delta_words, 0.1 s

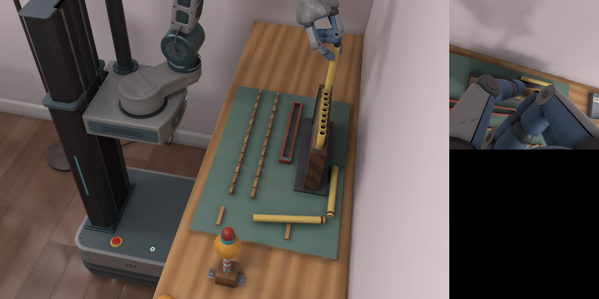R 287 702 1005, 47 80 -38, -65 1 -76, 12, tips 0 -11 157, -23 0 94, 0 20 158, 17 0 122. Base. Camera 1877, 0 73 68, 100 -1 0

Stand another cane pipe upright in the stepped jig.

R down 21 away 1 tipaway 0 close 12t500508496i500500504m500488494r507500487
